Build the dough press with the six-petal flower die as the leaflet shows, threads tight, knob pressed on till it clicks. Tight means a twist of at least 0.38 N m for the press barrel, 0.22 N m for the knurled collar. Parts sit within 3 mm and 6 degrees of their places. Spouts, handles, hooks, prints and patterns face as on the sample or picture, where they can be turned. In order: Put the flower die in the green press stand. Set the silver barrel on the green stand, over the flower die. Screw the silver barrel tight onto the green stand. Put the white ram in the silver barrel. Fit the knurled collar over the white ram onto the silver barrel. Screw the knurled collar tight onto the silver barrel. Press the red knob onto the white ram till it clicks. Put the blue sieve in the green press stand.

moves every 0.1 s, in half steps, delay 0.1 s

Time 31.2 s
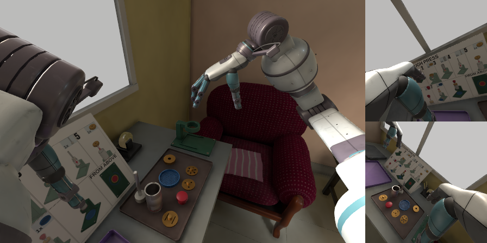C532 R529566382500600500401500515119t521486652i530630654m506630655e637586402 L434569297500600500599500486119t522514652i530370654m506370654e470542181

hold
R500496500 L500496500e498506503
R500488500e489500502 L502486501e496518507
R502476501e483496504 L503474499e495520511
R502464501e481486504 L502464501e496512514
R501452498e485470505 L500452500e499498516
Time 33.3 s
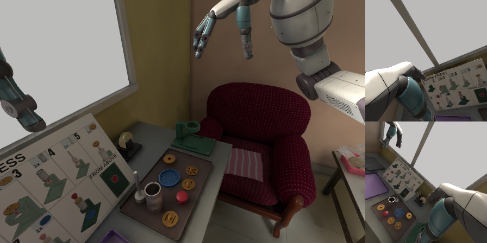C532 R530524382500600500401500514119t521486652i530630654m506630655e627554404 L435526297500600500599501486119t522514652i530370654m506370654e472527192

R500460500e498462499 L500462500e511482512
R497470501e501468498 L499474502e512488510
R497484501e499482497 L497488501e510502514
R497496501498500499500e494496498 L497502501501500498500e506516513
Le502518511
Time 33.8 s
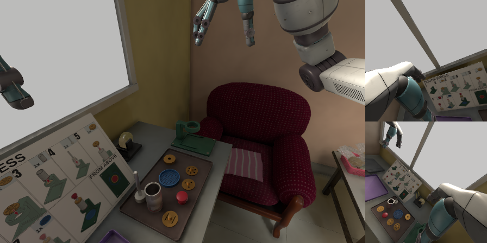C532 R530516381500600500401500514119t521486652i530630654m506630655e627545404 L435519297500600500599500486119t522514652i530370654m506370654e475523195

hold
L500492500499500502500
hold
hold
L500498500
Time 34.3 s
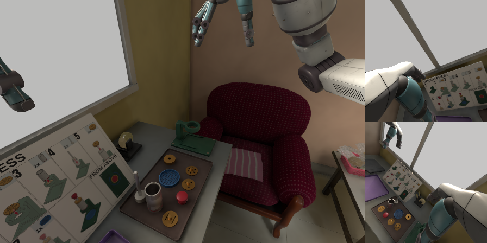C532 R529516381500600499401500514119t521486652i530630654m506630655e627545404 L434520297500600500599500486119t522514652i530370654m506370654e476526197

Ri501500500
Ri502500500m502500500
Ri503500500m503500500
hold
hold
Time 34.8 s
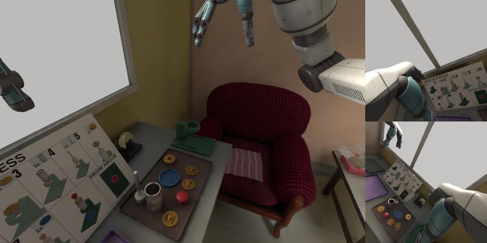C532 R529516382500600499401500514119t521486652i532629654m508630655e627545404 L434520297500600500599500486119t522514652i530370654m506370654e476526197

hold
Ri501500500
hold
R496506500t500503501i500494501m500497500 L500498493e498494489
R488516497t500506501i500490501m500493500 L498498480e496482469
R477534495500498500500t500509501i500488500m500490500 L493500455e495468437
R465548492502496501500t500511501i500489500m500489500 L489496431e497458408
R457566489502496501500t500511500i500490500m500489500 L486500413e500454391
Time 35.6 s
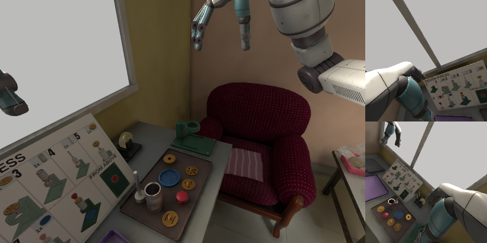C532 R527520381500600499401500514108t522492653i533619655m509624654e627546404 L434520294500600500599500486119t522514652i530370654m506370654e475522191

R455574488501496503500t500511500i500490500m500489500 L487498409e507452384
R460578491501496503500t500510500i500489500m501489500 L489498420e510460407
R465580495501494503500t500510500i500489500m501489500 L493498444e508482434
R470582495499494502500t500511500i500489500m500489500 L498502470
R473584497499496502500t500510500i500489500m500489500 L496500491
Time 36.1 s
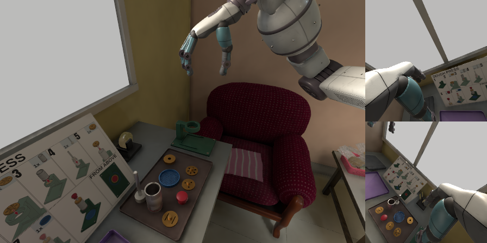C532 R517538379499600501400499510075t522509653i533603655m509607654e629553402 L431520274500600500599500486119t522514652i530370654m506370654e476513167

R476586497501496503500t500509500i500489500m500489500
R481586497501494503500t500509500i500489500m500489500 L499500502
R485584498t500509500i500489500m500489500
R489584498501496503500t500510500i500495500m500489500
R494586498501496503500t500510500i500495500m500495500
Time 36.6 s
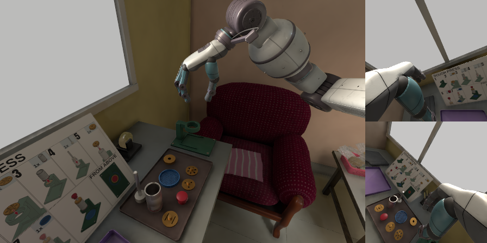C532 R511559378498600500400498505044t522523653i533585655m509589655e633564398 L431520273500600500599500486119t522514652i530370654m506370654e476513165

R496590500499494502500t500510500m500495500
R497588501499494502500t500503499i500496499m500497499
R500588500501496503500t501512496i499492498m499491497 L500500500
R502588501501496503500t500501500i500499500m500499500
R503588499501496503500t500505499i500499500m500499500e531538470
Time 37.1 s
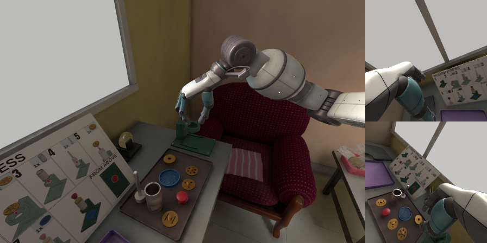C532 R510581378497600500400497501023t522535652i533578654m509580654e639577391 L431520273500600500599500486119t522514652i530370654m506370654e476513165

R500588500499494502500t501511498i500497499m500497499
R500588500t499498501i501502501m500501501
R500588500499496502500
R500586500501496503500t499492502
R502588501501494503500i500502500
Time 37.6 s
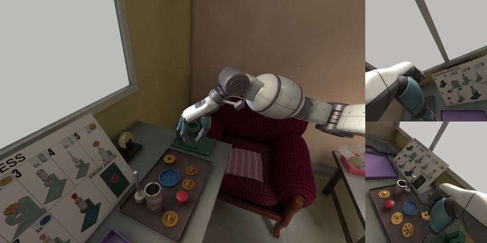C532 R510603377496600499400496497019t522539653i534578655m509579654e646586384 L431520272500600500599500486119t522514652i530370654m506370654e476513165

R502588501
R502588501501496503500
R500586500501496503500
R500578500501496503500
R500562500500496500500
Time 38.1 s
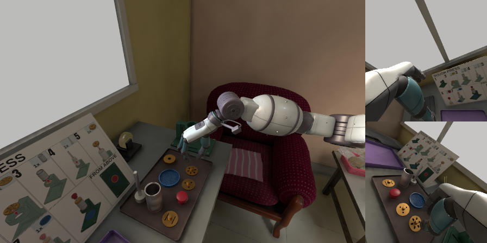C532 R511628377494600499400494493023t521536653i534580655m509580655e651594376 L431520272500600500599500486119t522514652i530370654m506370654e476513165

R500540500
R500518500
R500504500
hold
R500500500
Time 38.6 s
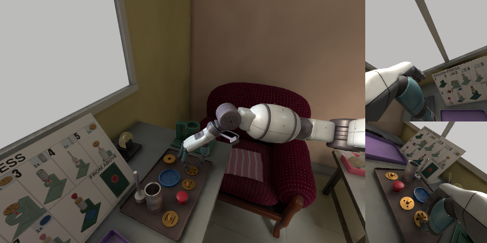C532 R511635377494600499401494491023t521536653i534580655m509580655e651595375 L431520272500600500599500486119t522514652i530370654m506370654e476513165

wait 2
R499506497t500503500i500496500m500496500
R499510497t500505500i500495500m500495500
R499514497i500495500m500495500
R499516497t500501500i500499500m500499500
R501516498t500504499i499498499m500497499
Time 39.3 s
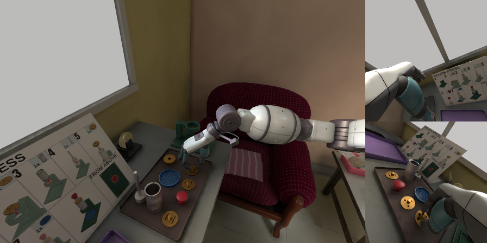C532 R510636377494600499401494492015t521540653i534576655m509575655e651596374 L431520272500600500599500486119t522514652i530370654m506370654e476513165

R500514500t500501500i500499500m500499500
R500508500t500502499i500498499m500498499
Rt500505499i500497500m500497499
Rt501508498i499495499m500496498
hold
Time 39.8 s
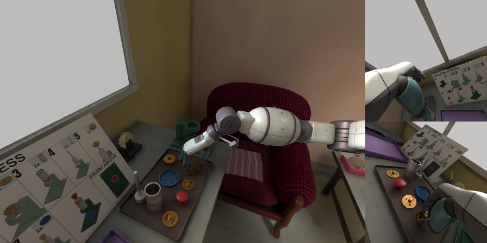C532 R511639376494600499401494491010t521543652i534573654m509573654e651597374 L431520272500600500599500486119t522514652i530370654m506370654e476513165

Rt501506499m500496499
hold
Ri500497499
Rt500505499i500496499m500496499
R500502500
hold
Rt500505498i499496499m499496498
R502500501
hold
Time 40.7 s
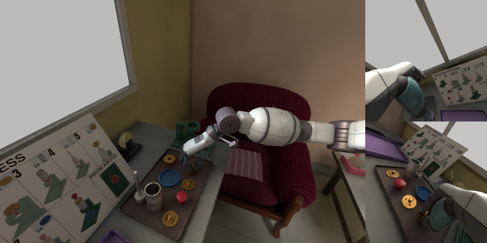C532 R510639376494600499401494491002t522548652i534570654m509570654e651597374 L431520272500600500599500486119t522514652i530370654m506370654e476513165

hold
hold
R500486500500502500500
R500468500500504500500
R498440503499510502500
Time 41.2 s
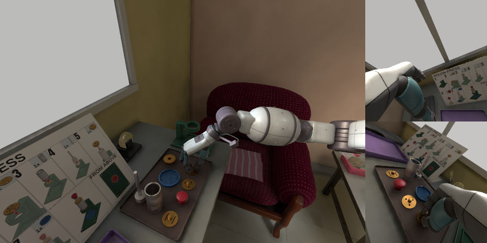C532 R511637377494600499400494492001t522548652i533570654m508570653e652597374 L431520272500600500599500486119t522514652i530370654m506370654e476513165

R499418509500514500500e493494507
R502402527502520501500e490488512
R503400544502524501500
R505412567500524500500
R505424586500524500500
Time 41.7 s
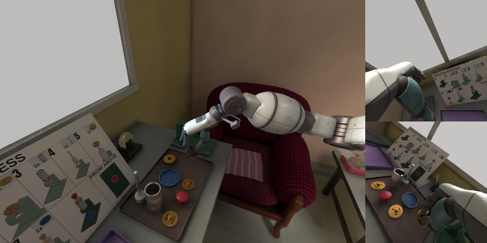C532 R511616383493600500401493508001t522548652i533570654m508570653e650594376 L431520272500600500599500486119t522514652i530370654m506370654e476513165

R505444600500522500500
R505458608501522498500
R506466610501520498500
R506470610500520500500
R506488603502520501500
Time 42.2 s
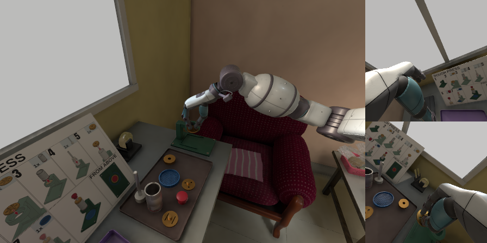C532 R512604409494600501404494526001t522548652i533570654m508570653e646588382 L431520272500600500599500486119t522514652i530370654m506370654e476513165

R506506591502522501500
R506528558503518499500
R502536527503514499500
R500528504
R500512500
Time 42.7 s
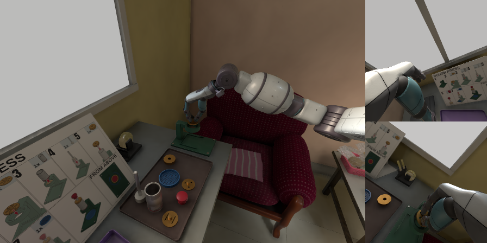C532 R513608425494600502409494540001t522548652i533570654m508570653e644588383 L431520273500600500599500486119t522514652i530370654m506370654e476513165

hold
hold
hold
R500508500
R500516500497500501500
R500522500
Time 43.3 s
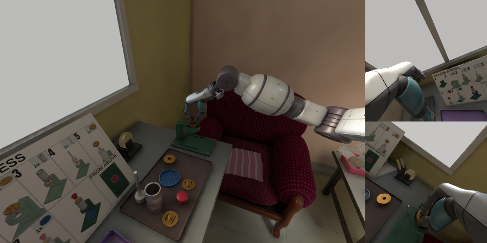C532 R513609425494600503409493540001t522548652i533570654m508570653e645589382 L431520272500600500599500486119t522514652i530370654m506370654e476513165

R500520500
R500520500
R500518500
R500510500
hold
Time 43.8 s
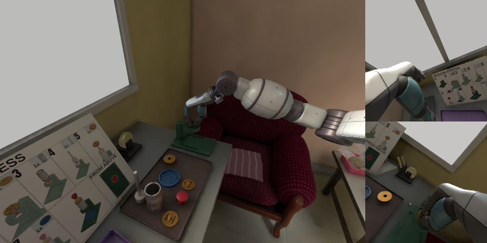C532 R513614425494600502409493540001t522548651i533570654m508570653e645591381 L431520272500600500599500486119t522514652i530370654m506370654e476513165

hold
R500500500
Rt500502500i500499500m500499500
Rt500496501i500504500m501504501
Rt500492501i500507500m501507501
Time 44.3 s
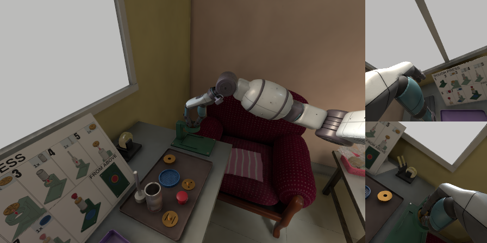C532 R513615425493600502409493540002t522548652i533570654m508570653e645591381 L431520272500600500599500486119t522514652i530370654m506370654e476513165

Rt500492502i500507501m501507501
Rt500492502
Rt500491502
hold
Rt500490502i500499500
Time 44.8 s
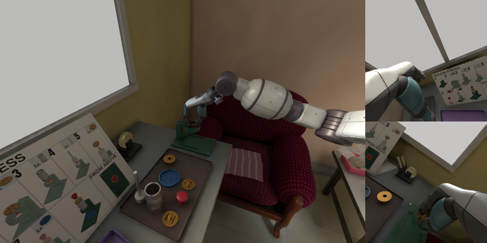C532 R513614425493600502409493540013t522544652i534577655m509577655e645591381 L431520272500600500599500486119t522514652i530370654m506370654e476513165

Rt500490502
Rt499489502
R504502498t499488502
hold
Rt500487502
R504496498500498500500t500487502
R504484498500496500500t500486502
R496472483498490499500
R485468460499484497500
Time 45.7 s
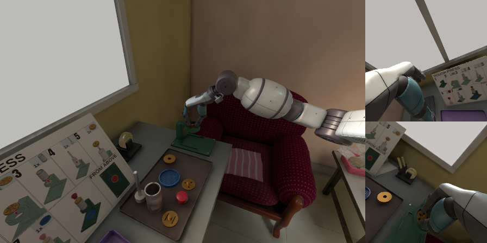C532 R513613425493600502408493539018t521539653i534576655m509577655e645590381 L431520273500600500599500486119t522514652i530370654m506370654e476513165

R470470431499478497500t500496500i500505500m500504500
R461482409501476498500t500500499i500508500m500507500
R454490397499476497500t500499499i500511500m500510500
R453494395499476497500t500495499i500511500m500511500
R452492396498474499500t500492500i500511500m500511500
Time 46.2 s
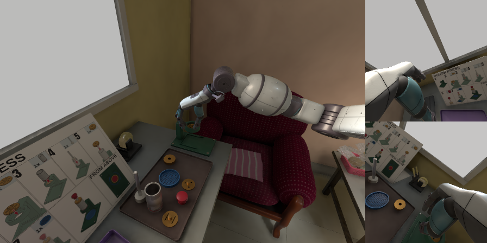C532 R506607408495600501403495523034t521529653i534584655m509584655e641586385 L431520272500600500599500486119t522514652i530370654m506370654e476513165

R453494395498474499500t500490500i500511500m500511500
R453494395498474499500t500489500i500511500m500511500
R452494393498474499500t500491500i500509500m500509500
R452492393498474499500
R450492395498476499500
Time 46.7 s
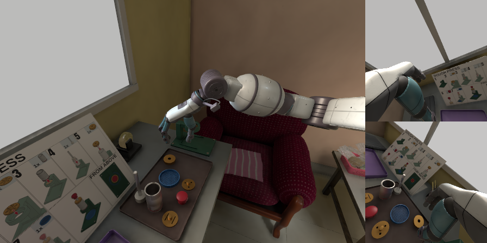C532 R494605381497600500400497501064t521516653i534600655m509601655e632580391 L431520272500600500599500486119t522514652i530370654m506370654e476513165

R453492395498476499500
R453494395498476499500e425496509
R453494395498474499500e417516497
R452498393498474499500e410534485
R454514405498472499500e419544479
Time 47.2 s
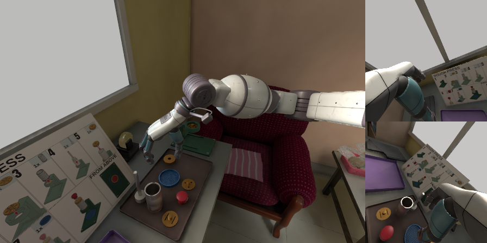C532 R483604355499600500402499480069t521514653i534603655m509603655e614576395 L431520272500600500599500486119t522514652i530370654m506370654e476513165

R464542423501472498500
R477558450501474498500
R490554475500482500500
R498538492497490501500
R500520500
